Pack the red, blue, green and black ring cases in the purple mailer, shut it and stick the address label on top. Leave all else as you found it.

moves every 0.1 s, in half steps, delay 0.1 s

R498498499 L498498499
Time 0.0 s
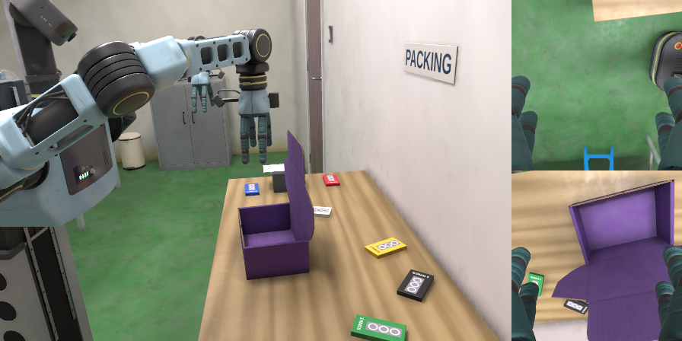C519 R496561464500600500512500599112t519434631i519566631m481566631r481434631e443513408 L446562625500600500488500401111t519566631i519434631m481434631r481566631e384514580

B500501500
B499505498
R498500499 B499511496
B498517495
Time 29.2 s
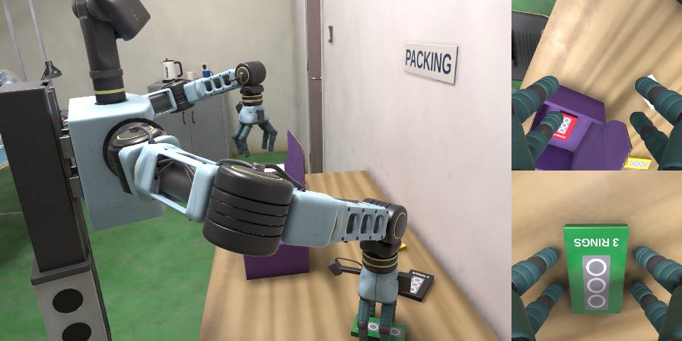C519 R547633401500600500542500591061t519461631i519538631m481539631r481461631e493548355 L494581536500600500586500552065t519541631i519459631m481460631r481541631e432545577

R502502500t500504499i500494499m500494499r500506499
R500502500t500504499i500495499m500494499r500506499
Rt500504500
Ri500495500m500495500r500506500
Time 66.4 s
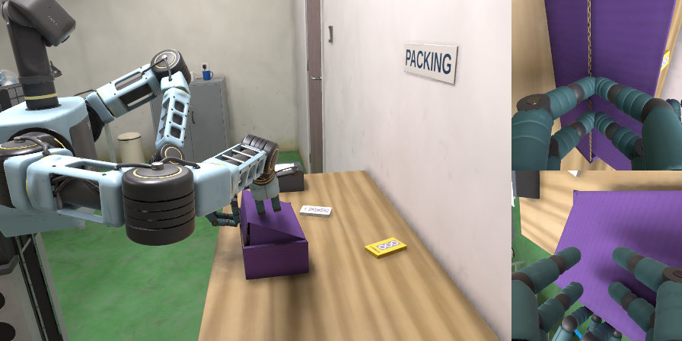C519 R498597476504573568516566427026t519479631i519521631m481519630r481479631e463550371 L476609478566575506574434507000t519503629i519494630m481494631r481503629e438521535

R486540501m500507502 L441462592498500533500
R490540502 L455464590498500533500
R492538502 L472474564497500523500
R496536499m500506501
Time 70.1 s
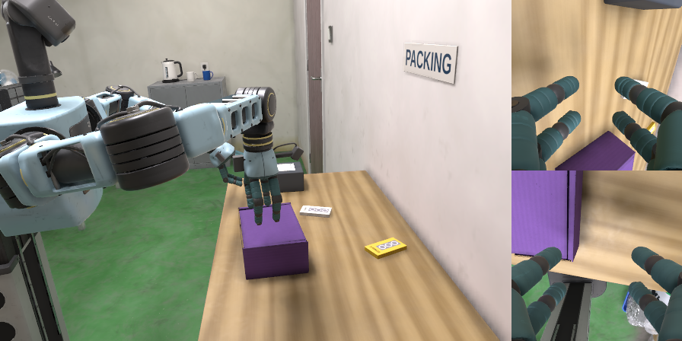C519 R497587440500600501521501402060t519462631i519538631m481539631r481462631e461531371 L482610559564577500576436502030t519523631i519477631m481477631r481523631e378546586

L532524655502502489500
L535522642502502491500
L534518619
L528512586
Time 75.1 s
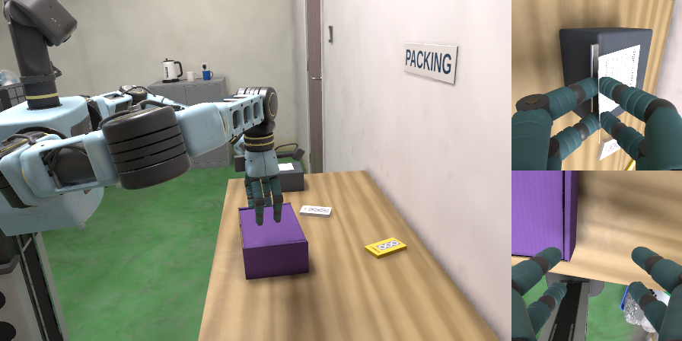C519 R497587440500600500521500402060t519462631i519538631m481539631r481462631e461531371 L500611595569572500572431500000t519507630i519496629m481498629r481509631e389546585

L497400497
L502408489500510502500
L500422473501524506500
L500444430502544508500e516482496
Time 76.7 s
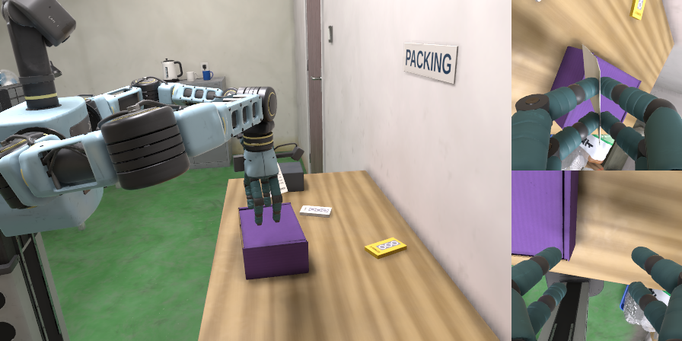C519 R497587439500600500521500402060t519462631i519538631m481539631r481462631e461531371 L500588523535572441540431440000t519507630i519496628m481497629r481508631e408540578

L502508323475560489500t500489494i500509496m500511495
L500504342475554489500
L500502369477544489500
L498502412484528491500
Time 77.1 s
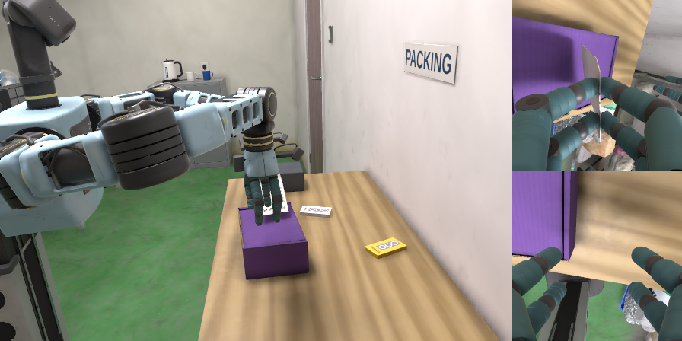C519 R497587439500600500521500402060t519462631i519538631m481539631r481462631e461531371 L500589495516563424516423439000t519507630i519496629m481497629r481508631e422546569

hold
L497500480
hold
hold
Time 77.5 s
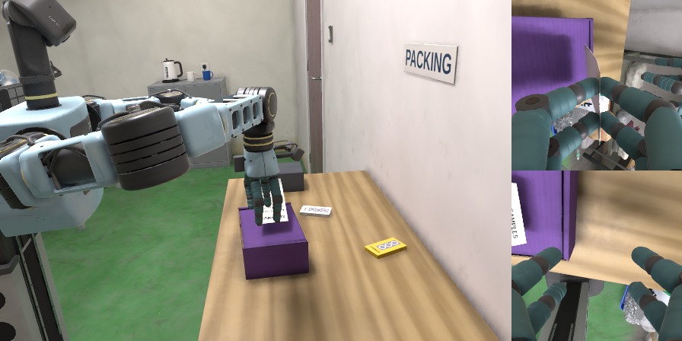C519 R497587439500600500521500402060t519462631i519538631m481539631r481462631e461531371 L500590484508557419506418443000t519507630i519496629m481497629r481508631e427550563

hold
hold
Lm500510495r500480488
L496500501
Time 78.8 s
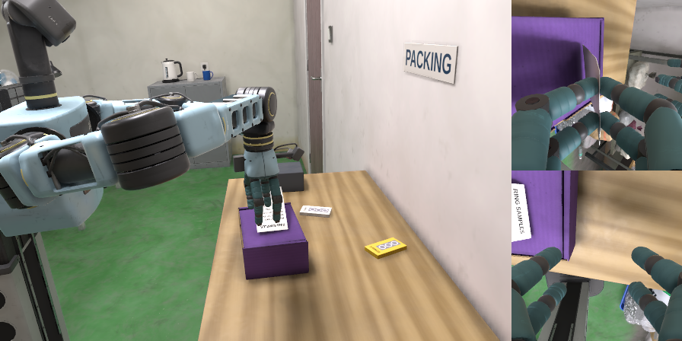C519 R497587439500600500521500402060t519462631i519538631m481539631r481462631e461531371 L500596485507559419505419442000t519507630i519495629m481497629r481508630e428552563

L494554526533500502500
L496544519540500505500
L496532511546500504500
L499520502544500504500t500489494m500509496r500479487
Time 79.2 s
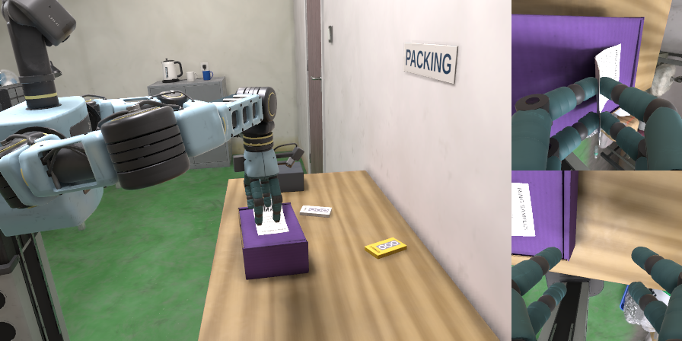C519 R497587439500600500521500402060t519462631i519538631m481539631r481462631e461531371 L499605489506572431506430428000t519507630i519495629m481497629r481508630e429550561

L500510498540498503500
L500504498527498502500
hold
hold
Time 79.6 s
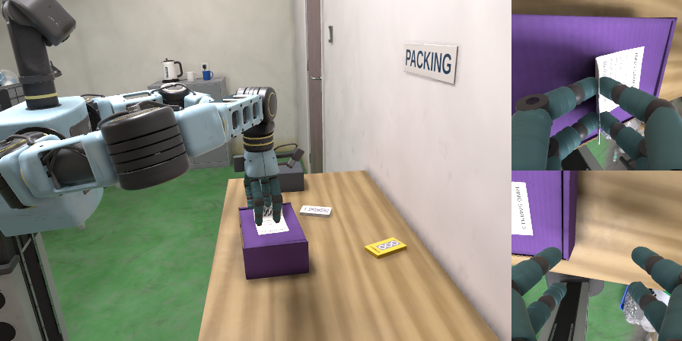C519 R497587439500600500521500402060t519462631i519538631m481539631r481462631e461531371 L500608489505584446508446416000t519507630i519495629m481497629r481508630e432544557

hold
hold
L498496499504500499500t500491495i500506497m500507497r500484491
L498494499508500500500t500497498i500502499m500502499r500494497
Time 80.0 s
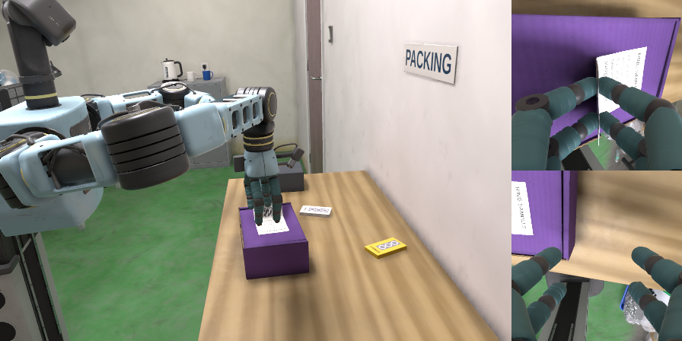C519 R497587439500600500521500402060t519462631i519538631m481539631r481462631e461531371 L500608489505585447508447415000t519507630i519495629m481496629r481508630e433543556

L497494497508500500500t500501500i500499500m500499500r500501500
L497496497508500500500t500503500i500497500m500497500r500503500
L497498497508500500500t500505500i500495500m500495500r500505500
L497496497508502500500t500518500i500481501m500478501r500517500
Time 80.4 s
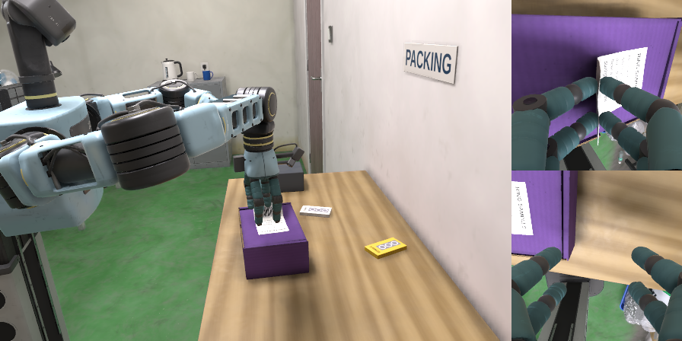C519 R497587439500600500521500402060t519462631i519538631m481539631r481462631e461531371 L500607489505587451508451413000t519509630i519493629m481495629r481510630e433542555

L497494497511500502500t500528501i500470502m500462500r500527501
L499494496511500502500t500525501i500472502m500458498r500525501
L499494496513500501500m500465495r500517500
L499494496515500501500m500476495
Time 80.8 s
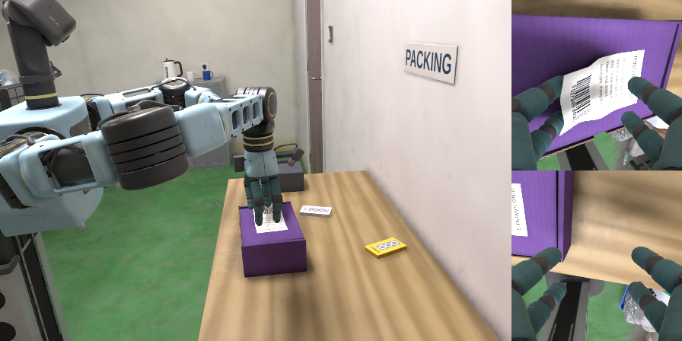C519 R497587439500600500521500402060t519462631i519538631m481539631r481462631e461531371 L500607488504590456508456411055t519537631i519465631m481459630r481535632e434540553

L499492496517500502500
L497492495519500502500m500493499
L498492492519500502500m500506503
L498492492519500502500m500515505
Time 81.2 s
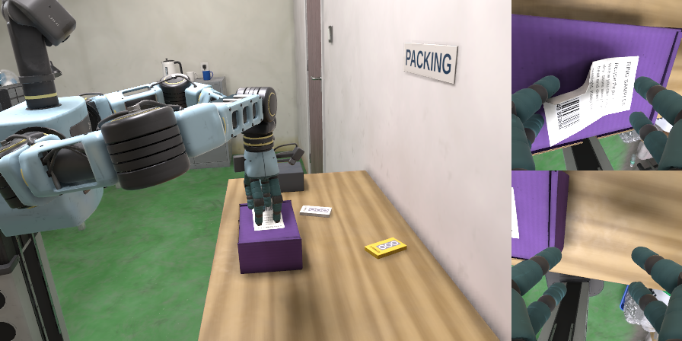C519 R497587439500600500521500402060t519462631i519538631m481539631r481462631e461531371 L500606487503593464509464407063t519540631i519460631m481442627r481540631e436537550

L498494492516500500500i500499499m500516504
L497496495515500501500e510480471
L497496497m500507501
Lm500503500
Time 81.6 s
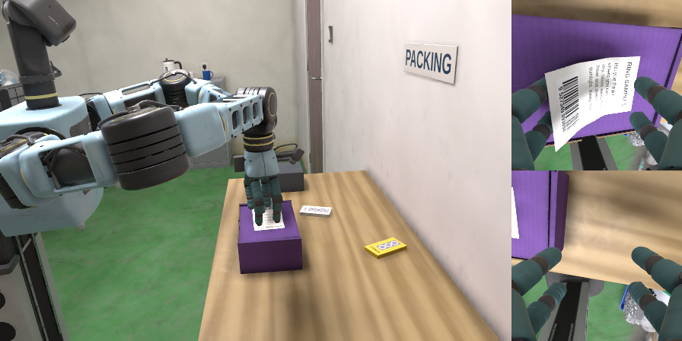C519 R497587439500600500521500402060t519462631i519538631m481539631r481462631e461531371 L500605487503596473509473404064t519540631i519459631m481457631r481540631e438534546

hold
hold
hold
L498500500502500500500
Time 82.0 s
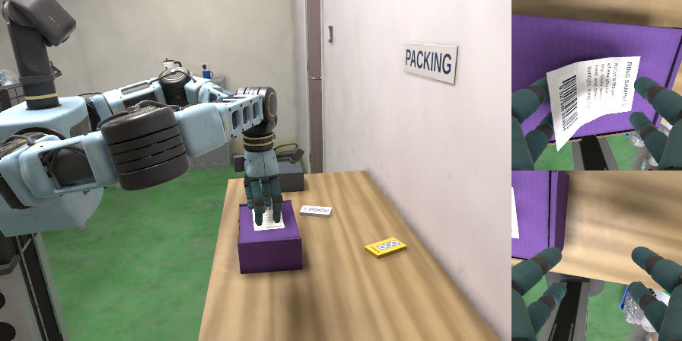C519 R497587439500600500521500402060t519462631i519538631m481539631r481462631e461531371 L500605486502597474509474404064t519540631i519459631m481460631r481540631e438533544

L498502500508500500500
L498504499519500502500
L498508499531500503500
L498512499542500505500
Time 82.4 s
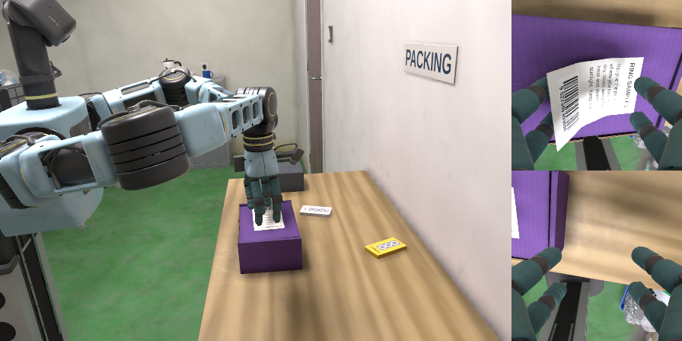C519 R497587439500600500521500402060t519462631i519538631m481539631r481462631e461531371 L500606486502598480509480402064t519540631i519459631m481460631r481540631e439532543

L498514500548500505500
L498514500550500505500
L496512501546500504500
L497510503542500503500
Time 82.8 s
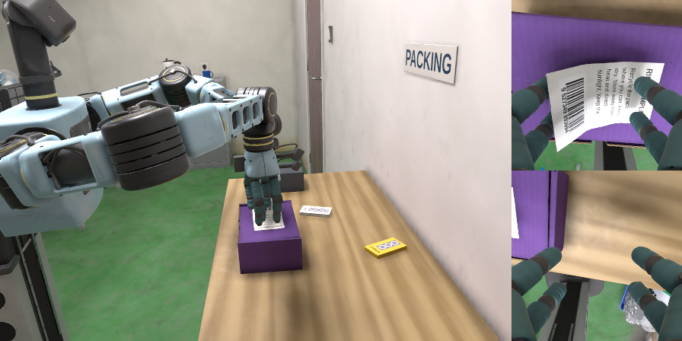C519 R497587439500600500521500402060t519462631i519538631m481539631r481462631e461531371 L500608487499600505509505401064t519540631i519459631m481460631r481540631e442531531

L497508503533500502500
L497504503525500500500
L497502503515500501500
hold
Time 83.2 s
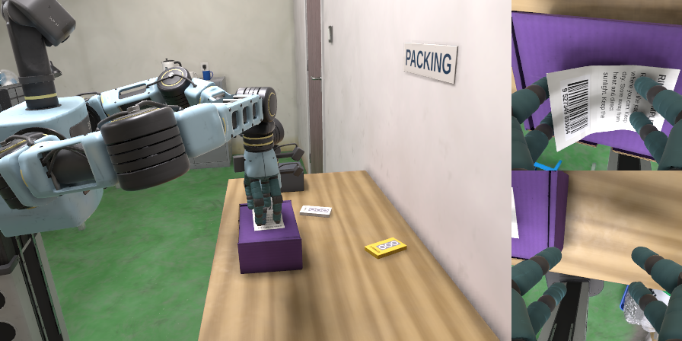C519 R497587439500600500521500402060t519462631i519538631m481539631r481462631e461531371 L500609487498597523509523403065t519540631i519459631m481460631r481540631e444531521

hold
hold
hold
L497504507498500500500t500513500i500489501m500488500r500512500
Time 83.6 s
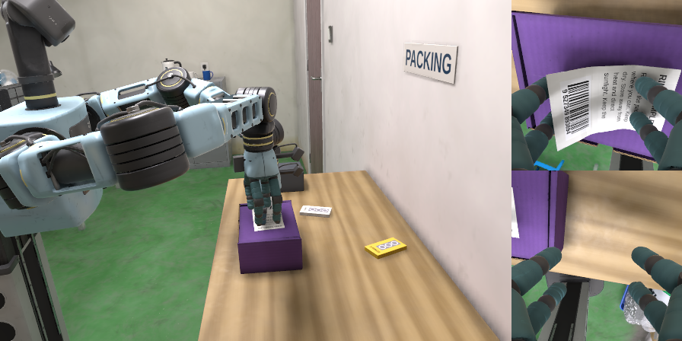C519 R497587439500600500521500402060t519462631i519538631m481539631r481462631e461531371 L500609487498597524509524403065t519541631i519459631m481460631r481540631e444532520

L496506511494500499500t500518499i500486500m500485500r500515500
L497506513490500500500t500520499i500488500
L497510513488500501500t500518498m500494500r500510499
L496510511488500501500t500513498
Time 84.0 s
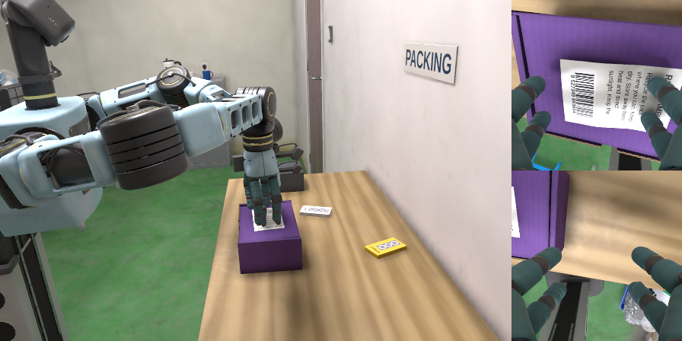C519 R497587439500600500521500402060t519462631i519538631m481539631r481462631e461531371 L500609489499598521509521403091t519554631i519447631m481446631r481553631e443531522

L494510512488500501500r500501500
L494508512488500501500
L495508514488502501500t499502499
L496506511490502500500t500495502i500507501m500507501r500492501
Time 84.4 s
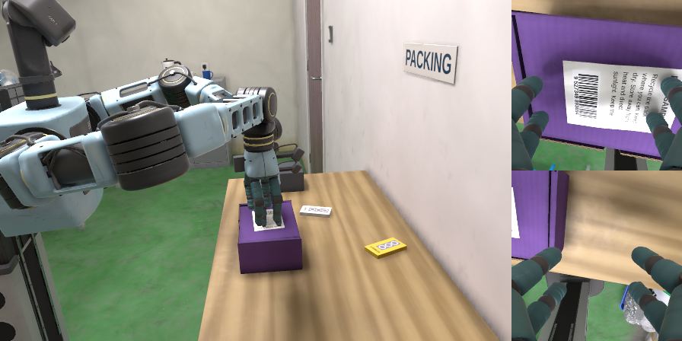C519 R497587439500600500521500402060t519462631i519538631m481539631r481462631e461531371 L500610491499599514509514401102t519564630i519445631m481445631r481557631e443531527

L496504509494500499500t500486503i500515501m500515501r500484502
Lt500481504i500523501m500523501r500476502
Lt500481502r500480500
L497504505500500500500t500499500i500487499m500487499r500512499
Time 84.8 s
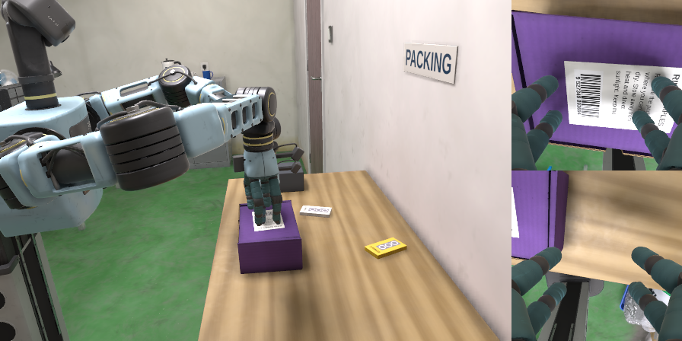C519 R497587439500600500521500402060t519462631i519538631m481539631r481462631e461531371 L499610491500600509509509401074t519553632i519462632m481462633r481539633e442531531

Lt500505498r500519498
Lt500507498m500482498
Lt500506499
L498500499t500496499i500504499m500504499r500495499
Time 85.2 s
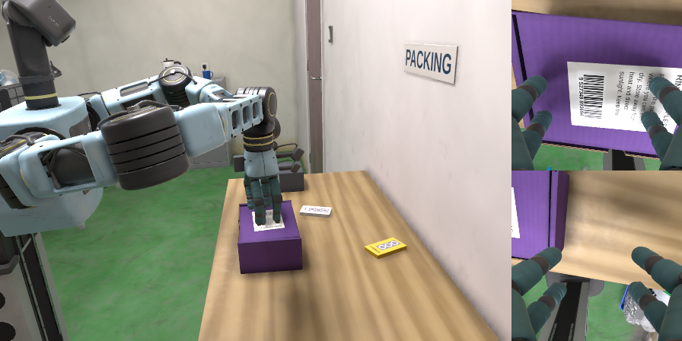C519 R497587439500600500521500402060t519462631i519538631m481539631r481462631e461531371 L499611492500600509509509401090t519554631i519447632m481447632r481553631e442531531

L497492497498500500500t500488500i500511500m500511500r500488500
L497482495494500501500t500487500i500511500m500512500r500488500
L498480490492500500500t500496500i500504500m500504500r500496500
L498484482489500498500t500493500i500511500m500511500r500489500
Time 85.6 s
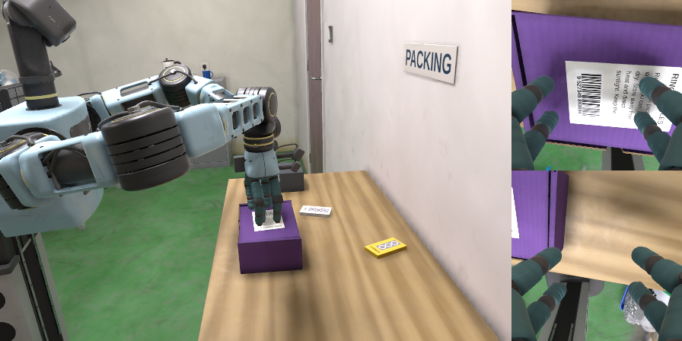C519 R497587439500600500521500402060t519462631i519538631m481539631r481462631e461531371 L499610491499600507509508401070t519543631i519456631m481456631r481544631e442531532

L499492478489500498500t500497500i500503500m500503500r500497500
L498500476491500498500t500494500i500506500m500507500r500493500
L499508478494500499500t500501501i500499500m500499500r500502500
L498514482494500499500
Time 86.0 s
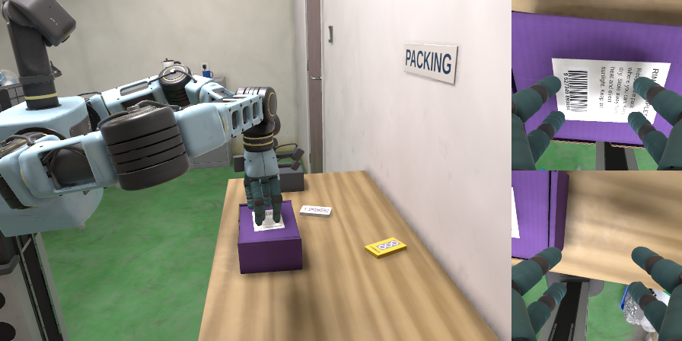C519 R497587439500600500521500402060t519462631i519538631m481539631r481462631e461531371 L500608488500600502509502400060t519539631i519462631m481462631r481538631e442530532

L497520488t500502500
L497520495
L498516499
hold
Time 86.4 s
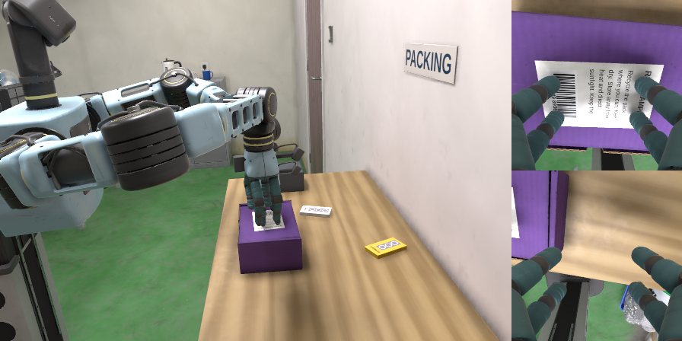C519 R497587439500600500521500402060t519462631i519538631m481539631r481462631e461531371 L499612486500600500509500400064t519541631i519460631m481460631r481540631e442532531

hold
Li500499500
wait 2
L497476503
L493448506
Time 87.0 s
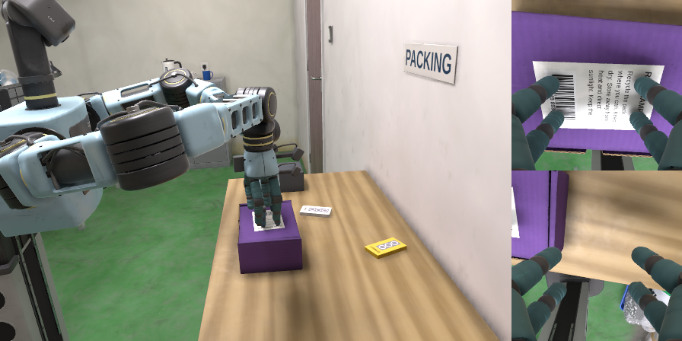C519 R497587439500600500521500402060t519462631i519538631m481539631r481462631e461531371 L499612486500600500509500400064t519540631i519460631m481460631r481540631e442533531

L475412516
L450394530e464428547
L417400548
L392418564
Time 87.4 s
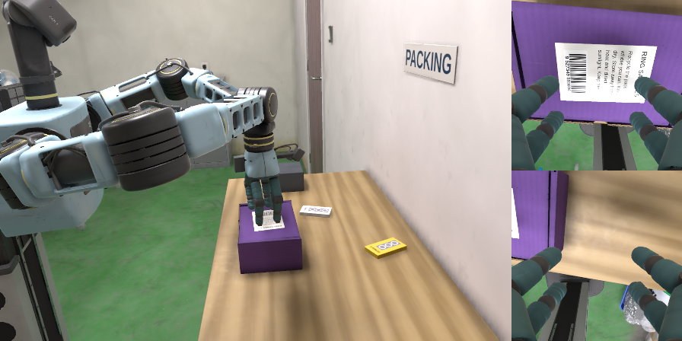C519 R497587439500600500521500402060t519462631i519538631m481539631r481462631e461531371 L495599488501600500509500400065t519540631i519459631m481460631r481540631e440526535

L378434574
L374446577
L386454568
L404464555
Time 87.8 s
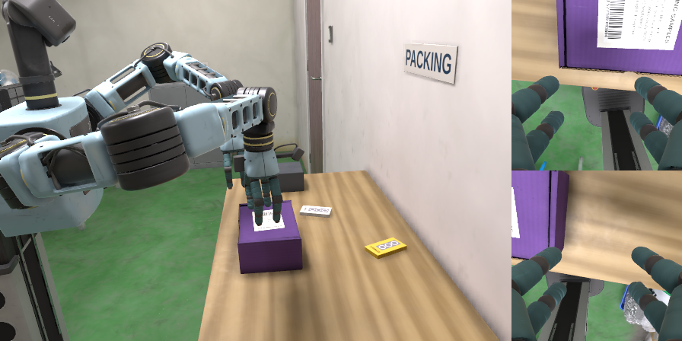C519 R497587439500600500521500402060t519462631i519538631m481539631r481462631e461531371 L477588500501600500509500400065t519540631i519459631m481460631r481540631e427515552

L436476535
L465488518
hold
hold
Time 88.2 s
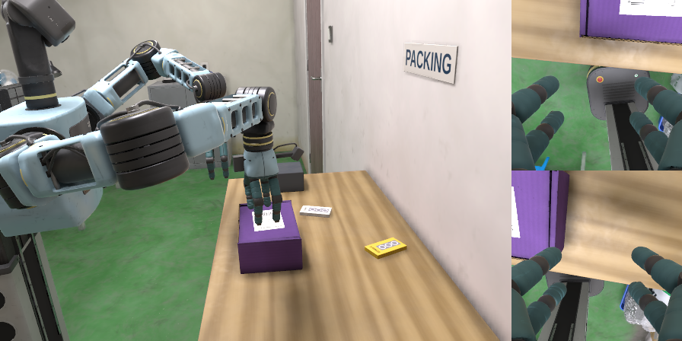C519 R497587439500600500521500402060t519462631i519538631m481539631r481462631e461531371 L468585505501600500509500400065t519540631i519459631m481460631r481540631e417513561

hold
hold
hold
hold
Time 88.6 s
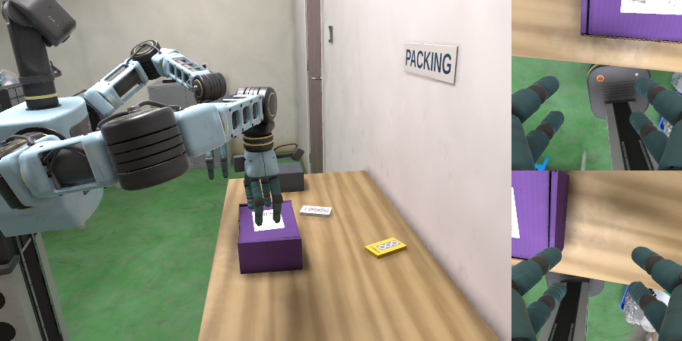C519 R497587439500600500521500402060t519462631i519538631m481539631r481462631e461531371 L468585505500600500509500400065t519540631i519459631m481460631r481540631e417513561

hold
hold
hold
hold
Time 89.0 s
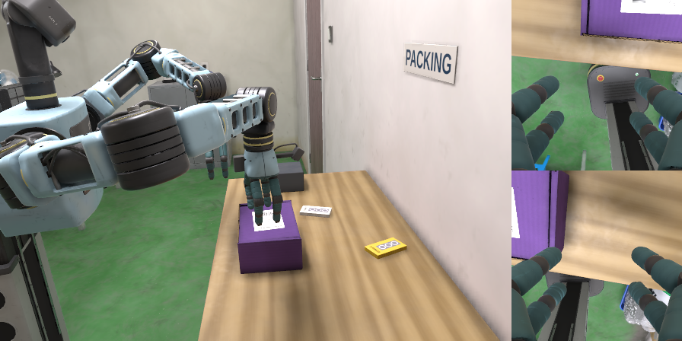C519 R497587439500600500521500402060t519462631i519538631m481539631r481462631e461531371 L468585505500600500509500400065t519540631i519459631m481460631r481540631e417513561

done
